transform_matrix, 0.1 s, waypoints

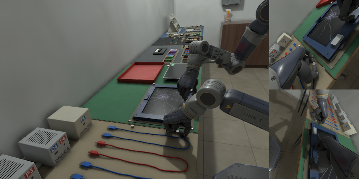R 392 -9 23, -4 -10 -99, 40 91 -10, 18, tips 17 24 107, 17 71 108, 6 44 75, -10 40 66, -21 39 60. L 425 218 -7, 0 0 -100, -94 35 0, 3, tips 18 -33 107, 19 -57 108, 7 -45 62, -10 -43 56, -22 -42 51. Base. Camera 355 759 444, 34 -84 -42, -94 -33 -10
right matrix: -0.915 0.402 -0.040 0.392 0.404 0.910 -0.097 -0.009 -0.002 -0.105 -0.995 0.023; gripper: 0.018; thumb: 0.017 0.024 0.107; index: 0.017 0.071 0.108; middle: 0.006 0.044 0.075; ring: -0.010 0.040 0.066; little: -0.021 0.039 0.060
left matrix: -0.345 -0.938 0.001 0.425 -0.938 0.345 -0.003 0.218 0.002 -0.002 -1.000 -0.007; gripper: 0.003; thumb: 0.018 -0.033 0.107; index: 0.019 -0.057 0.108; middle: 0.007 -0.045 0.062; ring: -0.010 -0.043 0.056; little: -0.022 -0.042 0.051
base: 0.000 0.000 0.000

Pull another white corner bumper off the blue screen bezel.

right matrix: -0.916 0.400 -0.038 0.392 0.402 0.911 -0.096 -0.009 -0.003 -0.103 -0.995 0.023; gripper: 0.019; thumb: 0.017 0.023 0.107; index: 0.017 0.070 0.108; middle: 0.006 0.044 0.074; little: -0.021 0.039 0.059
left matrix: -0.345 -0.939 0.001 0.425 -0.939 0.345 -0.002 0.218 0.002 -0.002 -1.000 -0.007; gripper: 0.010; thumb: 0.018 -0.027 0.108; index: 0.019 -0.062 0.107; ring: -0.010 -0.043 0.055; little: -0.021 -0.041 0.051
